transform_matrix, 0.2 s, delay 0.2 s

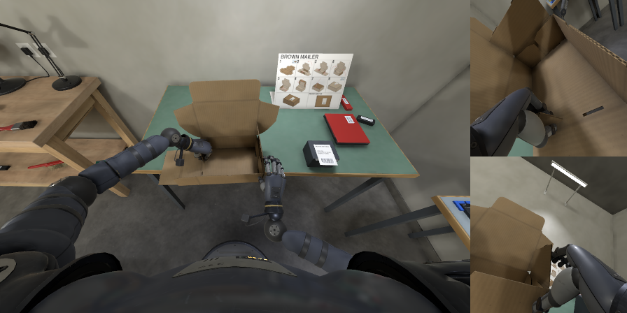R 434 -115 940, 91 12 -39, 41 -19 89, 85, tips 13 -6 124, 20 92 126, 4 95 125, -12 92 121, -28 94 107. L 554 141 836, 13 3 -99, -23 97 0, 0, tips 15 -31 122, 21 -42 123, 3 -44 124, -12 -46 121, -27 -48 108. Base. Head 0 55. Camera 117 -2 1476, 57 0 -82, 0 -100 0
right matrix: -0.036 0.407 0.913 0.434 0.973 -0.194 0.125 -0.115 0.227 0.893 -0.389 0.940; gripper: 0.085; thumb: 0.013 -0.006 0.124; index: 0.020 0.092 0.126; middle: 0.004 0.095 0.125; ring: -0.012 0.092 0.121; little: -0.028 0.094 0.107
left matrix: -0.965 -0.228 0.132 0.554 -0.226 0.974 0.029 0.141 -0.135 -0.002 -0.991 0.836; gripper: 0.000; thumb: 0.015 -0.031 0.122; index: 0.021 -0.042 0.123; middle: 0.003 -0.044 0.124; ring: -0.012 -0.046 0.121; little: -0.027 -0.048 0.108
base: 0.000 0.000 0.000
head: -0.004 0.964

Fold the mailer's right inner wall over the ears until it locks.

right matrix: -0.269 0.467 0.843 0.443 0.961 0.079 0.263 -0.100 0.057 0.881 -0.470 0.938; gripper: 0.079; thumb: 0.015 0.001 0.126; index: 0.021 0.095 0.126; middle: 0.004 0.097 0.125; ring: -0.012 0.100 0.121; little: -0.028 0.100 0.105
left matrix: -0.966 -0.227 0.120 0.552 -0.225 0.974 0.027 0.144 -0.124 -0.001 -0.992 0.817; thumb: 0.018 -0.056 0.113; index: 0.019 -0.031 0.117; middle: 0.005 -0.038 0.120; ring: -0.012 -0.043 0.120
